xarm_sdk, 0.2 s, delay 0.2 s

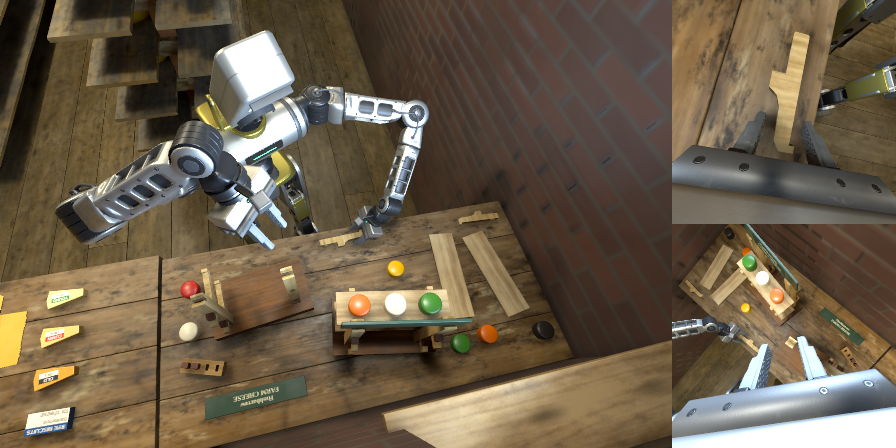R 412 -138 562, 39 20 -90, 46 -89 1, 38. L 350 171 18, -20 -44 -88, -91 40 0, 51. Base. Camera 667 -215 1119, -32 29 -90, 61 79 4
right.set_servo_cartesian([411.9, -138.0, 561.7, 179.7, -26.1, 27.8])
right.set_gripper_position(294)
left.set_servo_cartesian([350.2, 171.1, 17.6, 179.9, -28.7, -113.8])
left.set_gripper_position(392)
base.move(0.0, 0.0, 0.0)

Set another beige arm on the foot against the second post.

right.set_servo_cartesian([411.9, -138.1, 561.7, 179.7, -26.1, 27.7])
left.set_servo_cartesian([350.2, 171.0, 17.6, 179.5, -28.3, -113.4])
left.set_gripper_position(66)
base.move(-0.2, 0.0, 0.0)
